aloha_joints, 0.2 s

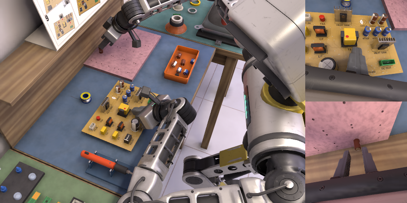R joints 113 60 -119 97 -111 59 59, 570 -367 821, 56 -16 -81, 26 96 0, 26. L joints 75 14 -91 122 25 -82 79, 402 -90 789, 67 -40 -63, -51 -86 0, 0. Torso joints 228. Base. Camera 292 487 1535, 7 -64 -76, -99 -14 3
[1.304, 0.237, -1.583, 2.128, 0.440, -1.440, 1.370, 0.00, 1.968, 1.052, -2.072, 1.688, -1.931, 1.023, 1.035, 0.24, 0.228, 0.000, 0.000, 0.000]

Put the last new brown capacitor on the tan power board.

[1.299, 0.236, -1.589, 2.117, 0.452, -1.435, 1.366, 0.00, 1.944, 1.030, -2.064, 1.652, -1.961, 0.983, 1.050, 0.24, 0.227, 0.000, 0.000, 0.000]
